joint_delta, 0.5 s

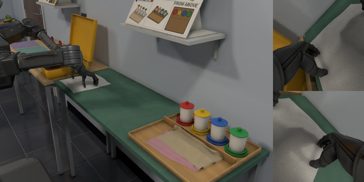R joints 100 35 -116 110 49 -63 92, 543 -100 17, 2 0 -100, 100 0 2, 53, tips 12 6 104, 18 72 105, 4 72 105, -11 72 102, -23 74 92. L joints 106 29 -124 108 52 -58 96, 548 90 14, 1 0 -100, -100 0 -1, 53, tips 13 -6 105, 18 -72 105, 3 -72 105, -11 -72 102, -23 -75 92. Torso joints 609. Base. Camera -99 -1487 645, 53 74 -41, 81 -59 0

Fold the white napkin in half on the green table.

R501494487496494510510498t500503500i500498500m500498500r500498500l500497500 L495499499497495502502498t500497500i500502500m500502500r500502500l500502500
